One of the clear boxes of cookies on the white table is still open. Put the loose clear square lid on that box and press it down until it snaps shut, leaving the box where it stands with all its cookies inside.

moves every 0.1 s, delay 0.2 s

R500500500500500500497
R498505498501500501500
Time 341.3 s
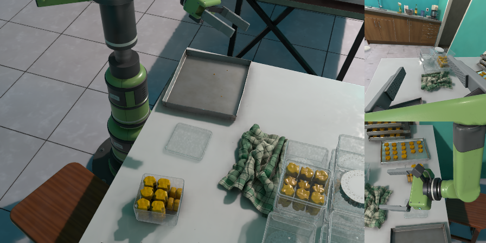C547 R539666478577526442454460421104

R495512494503500502488
R489523488507499503500
R484535483510499504490
R480544478512498506500
R478548477513498506487
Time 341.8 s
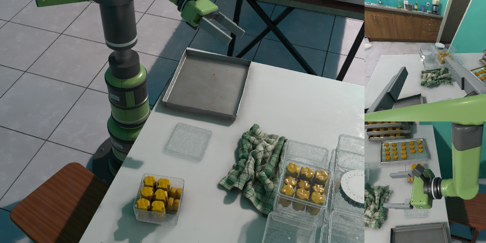C547 R536672474577532445456464418090

R476550475514498506500
R476551476513499507483
R476550475513499507500
R477548477512499506483
R476548476512499506500
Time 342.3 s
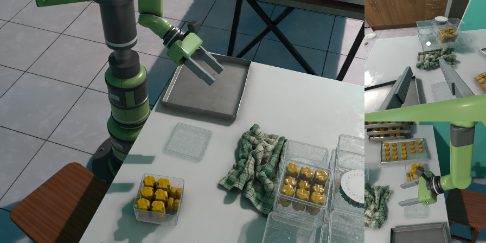C547 R525697462574551456462479410059

R476549476512498506484
R477548476511498506500
R478546477511499506492
R482540482509500505500
R486535487506500503500
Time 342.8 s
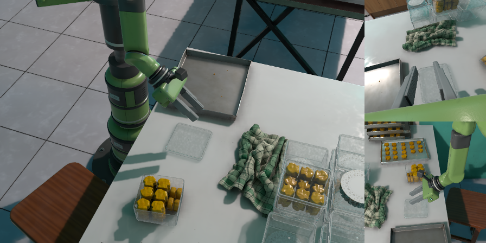C547 R514721450569566471466494406033

R493527493503500502500
R497521497
R500513499
hold
hold
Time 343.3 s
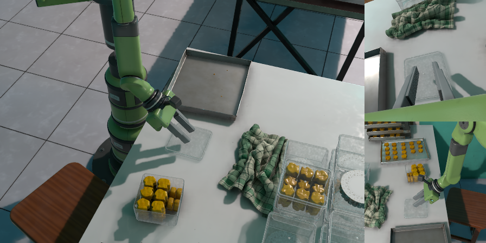C547 R509736445566571476466500406032

hold
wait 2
R501501501
R502503502
R502504502
R502504501
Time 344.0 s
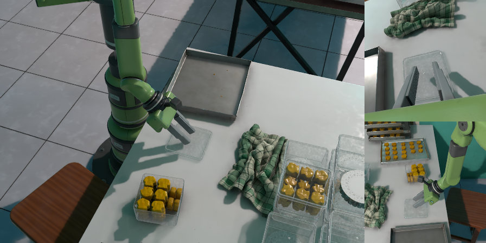C547 R509737446566571476466500406032

R502504501
R502504502
R501505502
R501505501
R500506500
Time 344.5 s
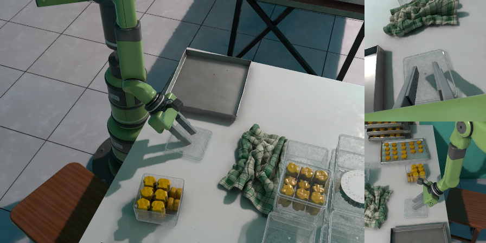C547 R510739446566571476466500406032

R500506500
R500500500
hold
hold
hold
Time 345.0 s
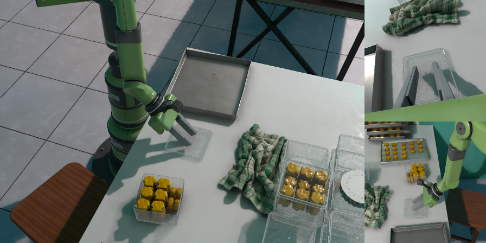C547 R510740446567571476466500406032

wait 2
R499502500
R498503500
R493503502500501500500
R486503504500503500500
R477503508500504501500
R469503511501505501500
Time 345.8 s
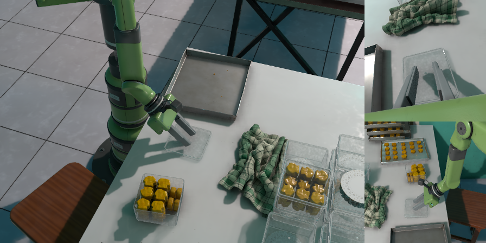C547 R510740446567570476466500406032

R465504512501506501500
R464503512500507501500
R464504513500507501500
R464504513501506501500
R465504513501506501500
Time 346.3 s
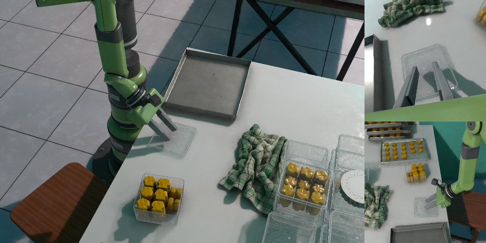C547 R494740451564570468456500410032

R467504512501506501500
R473504509501505501500
R481504507501503501500
R490504505
R496504503501501501500
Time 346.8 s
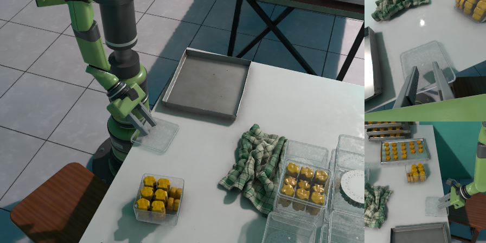C547 R479740456561570463448500415032

hold
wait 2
R498503502
R495503503
R492503504
R492504504
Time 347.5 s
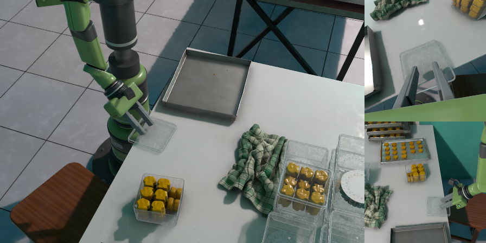C547 R478740456560570462447500415032

R493504504
R495504503
hold
hold
R498496502498498501500
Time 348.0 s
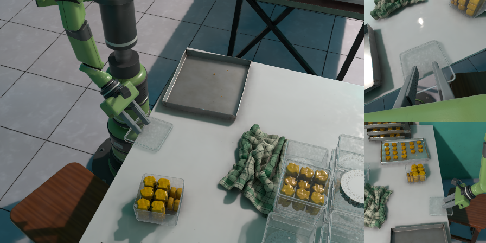C547 R475740457560570462447500415032

R498489502494496500500
R497486501488493499500
R496489501485491499500
R495492502483489499500
R495493502483489498500
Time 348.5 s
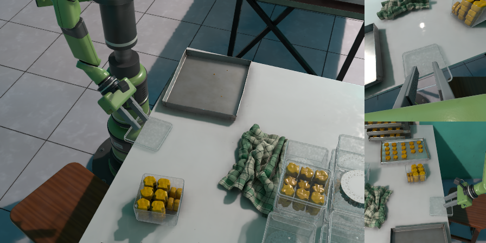C547 R474736458564565459453491412032

R494494502483489498500
R494495503483489498500
R493496503483489498500
R492497503483490498500
R491498502482490498500
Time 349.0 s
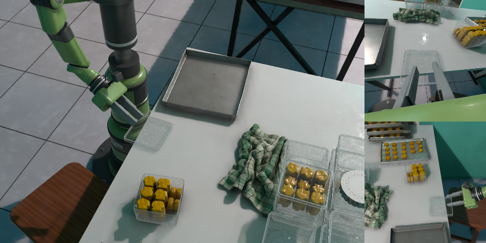C547 R471733459574550455469465411032

R491500503483489498500
R490501503483489498500
R490501503483489498500
R490501503483489498500
R491502503483489498500
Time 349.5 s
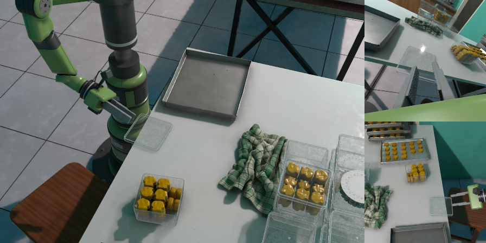C547 R466733460584534457483440421032

R492503503483489498500
R494503503483490498500
R495504502483490498500
R496505502483490498500
R498506501483489499500
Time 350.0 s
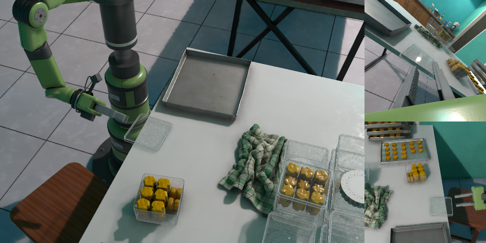C547 R462734462592518466494420441032

R499506501483489499500
R500507501483489498500
R500508501483490498500
R501508501483490498500
R501508501483490498500
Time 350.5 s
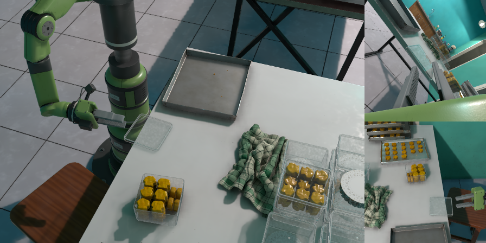C547 R461737463598507480500406467032

R505507501484490498500
R510506500487492499500
R514504499490494499500
R515502498493496500500
R515501498495497500500
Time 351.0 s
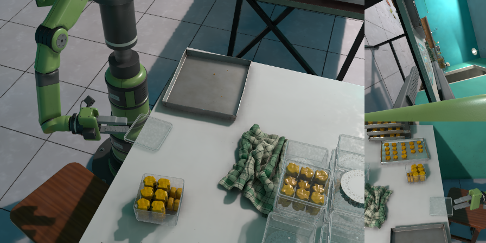C547 R464741463600501496500400493032

R514501498497498500500
R508501499
R503500500
hold
hold
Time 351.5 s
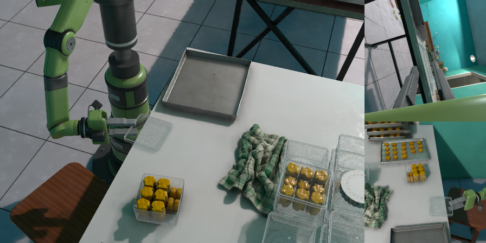C547 R470741462600500500500400500032

hold
R500500500500500500475
hold
hold
hold
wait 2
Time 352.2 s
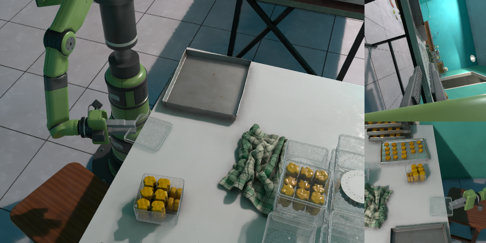C547 R470741462600500500500400500011

R500496500
R500488499500500500497
R502477494500503500500
R505467484501509500500
R509462475502514500500
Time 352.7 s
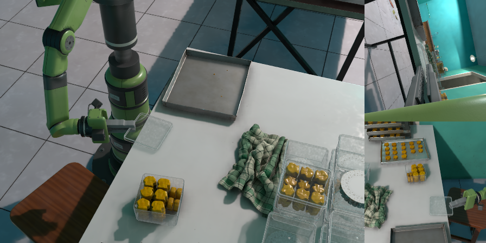C547 R470740462600500500500400499008

R510462470503517500500
R511467468503518500500
R510474468503519500500
R510481468503519499500
R510486468503519499500
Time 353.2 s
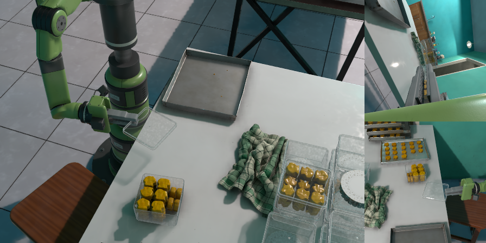C547 R474722450597501476500400496008

R510491468503518500500
R509495468504519500500
R508498468504519500500
R508499468503519500500
R508500468503519500500
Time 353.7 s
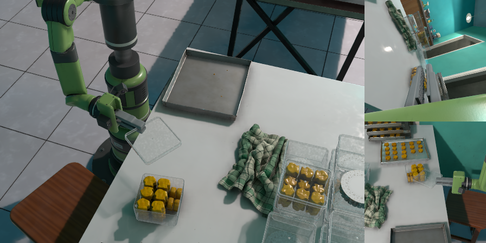C547 R479715434584503446498400490008

R508500469503519500500
R507500469503520500500
R506500470503520500500
R506500470504519500500
R506500471504519501500
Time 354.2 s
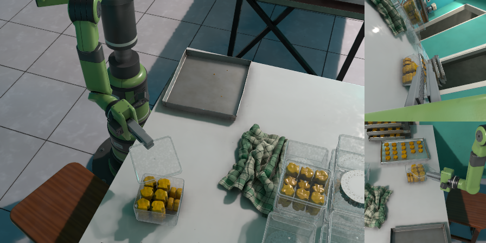C547 R484715418562507422494401486008

R507500471503519501500
R506500473503519500500
R504502479502515500500
R502506488
R500508496501503500500
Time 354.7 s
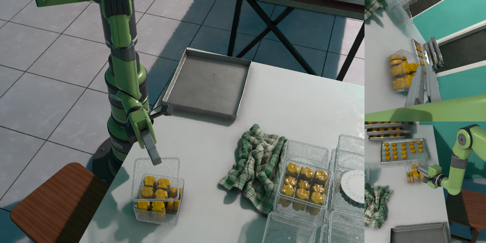C547 R487715404534512407490402483008

R499505499
hold
hold
hold
R500501500
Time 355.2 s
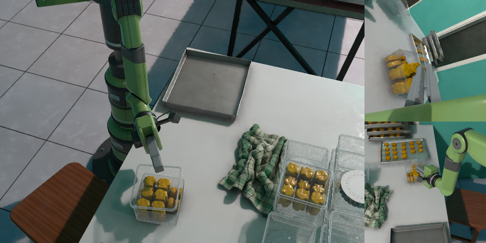C547 R488718401527514405488402482008

R500502500500501500500
R501504500500502500500
R501504500
R501504500500502500500
R501503500
R502504500500501500500
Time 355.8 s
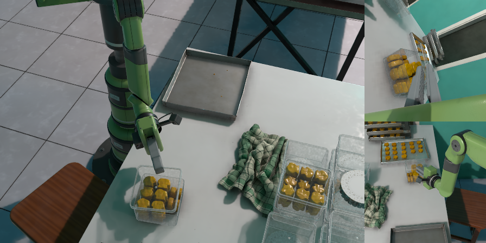C547 R488719401525514404488402483008

R500505500
R500506500
R500506500
R500505500
R500503500
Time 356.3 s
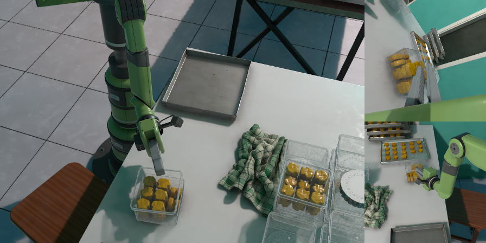C547 R488721401524514404487402483008

R501502501
R502501502
R504500503
R504500503
R504501502500500502500
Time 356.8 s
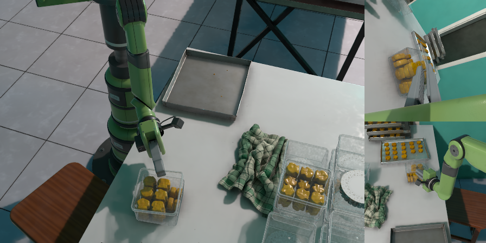C547 R489723401524514404487402483008

R502502501501500504500
R502503501501500505500
R501503500501500506500
R501502500501500505508
R500501500
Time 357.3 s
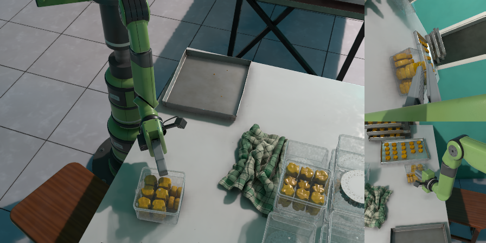C547 R490724402523516404493402482008

hold
hold
R500500501
R501499503
R501499505
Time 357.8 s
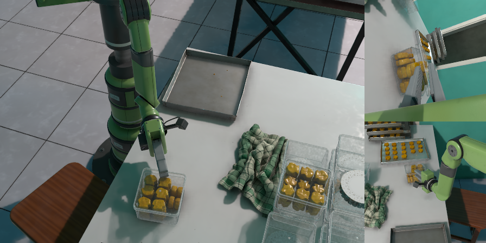C547 R490724402522517404496402481016

R501499505
R501500505
R502500505
R502501505
R501503504
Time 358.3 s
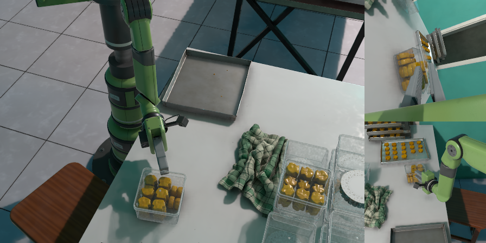C547 R491724404522517404496402481016

R500505502
R500507502
R500505500
R500505501
R500505501
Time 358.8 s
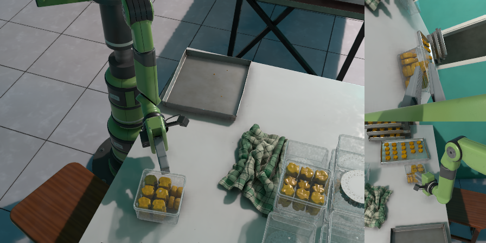C547 R491726406522517404496402481016

R500505501
R500504501
hold
hold
hold
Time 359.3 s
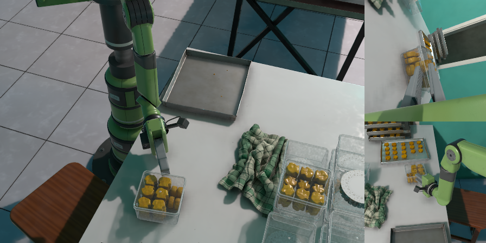C547 R491728406522517404496402481016

R502499506504500497500
R503498511509501493500
R502493509513501490500
R501488504515501489500
R500485501516501489500
R500486500516501489500
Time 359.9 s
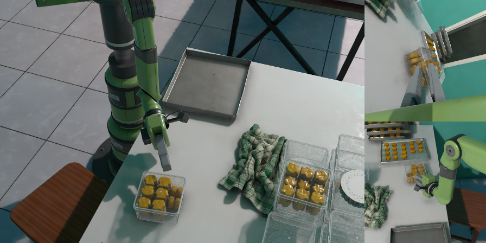C547 R492727409523525406488405471016

R500489497516501489500
R500493495516501489500
R499496492516501488500
R499499489516501488500
R499501487516501489500
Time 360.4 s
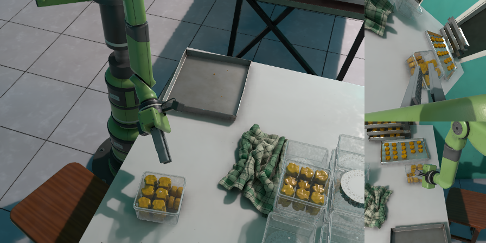C547 R492721408529546416470421447016

R499502486516501489500
R498503486516502488500
R498503486515502488500
R499503487516501488500
R499502486516501488500
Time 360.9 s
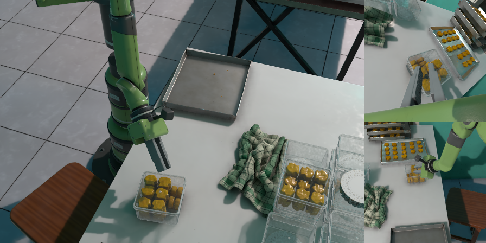C547 R491721402538560430455446429016

R499501486516502489500
R499501487516502489500
R499505489516501488500
R499509491516501488500
R500514497513501491500
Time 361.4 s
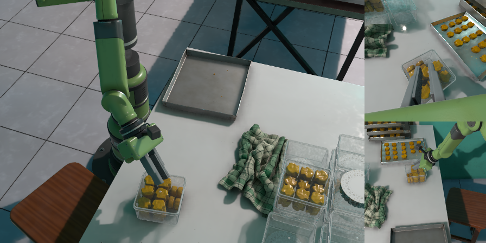C547 R491722395549569447446476419016

R500515500510501494500
R500516503
R500515503
R500514504
R499519506501500500500
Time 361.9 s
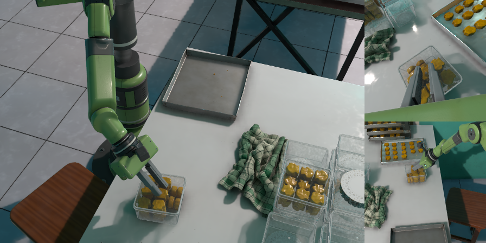C547 R491728393558571460443500418016

R499520506
hold
hold
R499509503
R499499500
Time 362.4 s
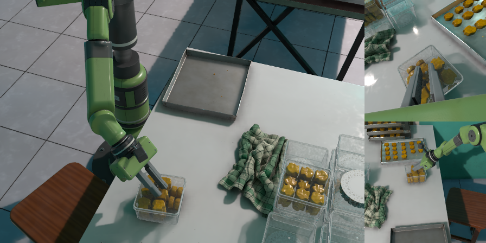C547 R490728392560569458443500418016

R499491499
R499481500500500501518
R495472504500500501500
R489465508500500501536
R481463513
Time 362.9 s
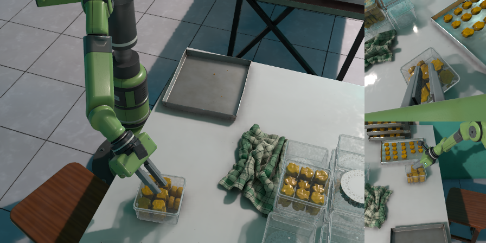C547 R490723393559570460443500418016

R478466516500500500540
R478474515
R484483512
R490492507
hold
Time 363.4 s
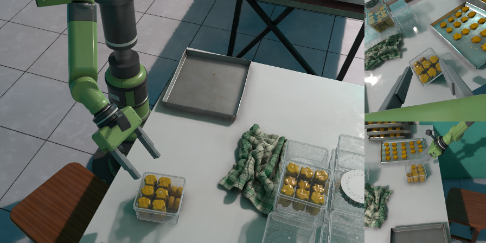C547 R481708399558571459443500418064

hold
hold
hold
R500500500
hold
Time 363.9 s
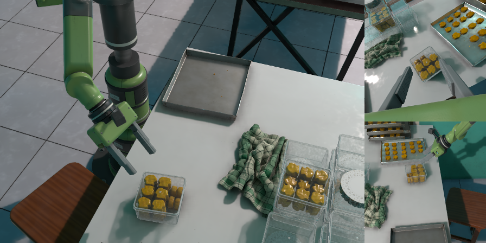C547 R479706400558571459443500418064

hold
hold
hold
hold
hold
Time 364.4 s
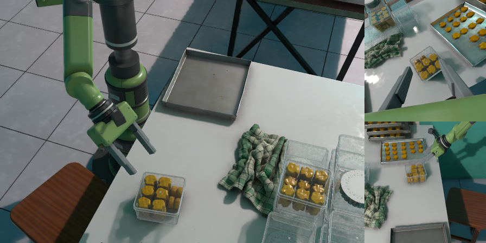C547 R479706400558571459443500418064

done
